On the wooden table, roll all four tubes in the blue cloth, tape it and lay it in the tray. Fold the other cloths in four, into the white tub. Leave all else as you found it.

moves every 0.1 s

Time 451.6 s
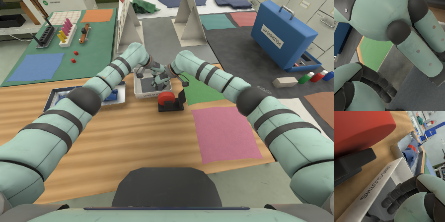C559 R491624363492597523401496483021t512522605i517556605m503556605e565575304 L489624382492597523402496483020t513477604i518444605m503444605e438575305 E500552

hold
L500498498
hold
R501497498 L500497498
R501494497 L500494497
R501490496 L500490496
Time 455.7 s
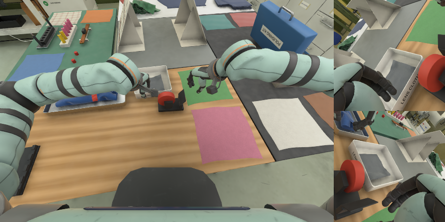C559 R528592333500600501444499583025t512521605i517558605m503559605e611547289 L479593329500600501490501400026t513480604i518441605m503441605e403563299 E500552

R503510489499517500500 L505509480499481500500
R501511490499517500500 L505510482499482500500
R500511492500515500500 L504511485499484500500
R500511495500513500500 L503510488500486500500e515495508
R499508496500510500500 L502507491500489500500e512496506
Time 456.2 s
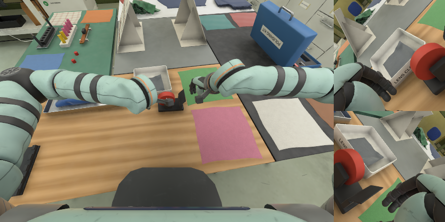C559 R528599329500600500469500595025t512521605i517558605m503559605e609550291 L482599321500600500520500402026t513480604i518441605m503441605e412558305 E500552

R499505496500507500500 L502504494500493500500
R499502497500504500500 L501502496500496500500
hold
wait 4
R499499499
L499499499
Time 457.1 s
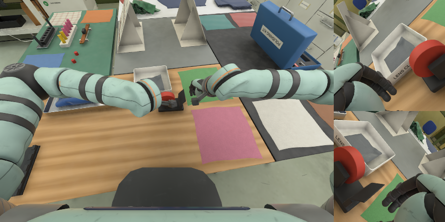C559 R528600329500600500474500597025t512521605i517558605m503559605e608551292 L482601320500600500525500403026t513480604i518441605m503441605e414556306 E500552

hold
hold
hold
B499496498
B497486492
B493472483
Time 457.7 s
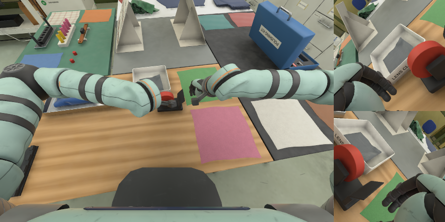C559 R529600329500600500474500597025t512521605i517558605m503559605e610551292 L483601320500600500525500403026t513480604i518441605m503441605e416556306 E500552

B489460476
B487451471
B486446468
B486446468
B487451471
